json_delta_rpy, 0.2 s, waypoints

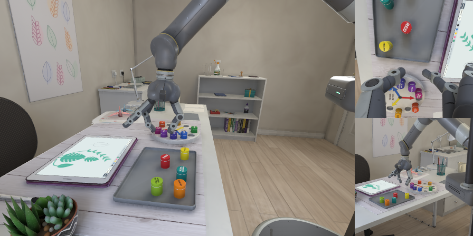R 661 231 99, 5 2 -100, 88 47 5, 42, tips 0 -33 176, 30 123 159, 0 31 178, -30 125 157. Base. Camera 323 730 323, 46 -84 -30, -87 -49 3

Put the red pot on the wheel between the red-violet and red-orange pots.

{"arm": {"position": {"x": -31.2, "y": 36.0, "z": -1.4}, "rotation": {"roll": 0.2, "pitch": 0.1, "yaw": -2.3}, "thumb": {"thumb_x": 0.0, "thumb_y": -0.2, "thumb_z": -0.1}, "index": {"index_x": 0.0, "index_y": 1.5, "index_z": -1.3}, "middle": {"middle_x": 0.0, "middle_y": -0.2, "middle_z": -0.1}, "ring": {"ring_x": 0.0, "ring_y": -0.4, "ring_z": 0.0}}}
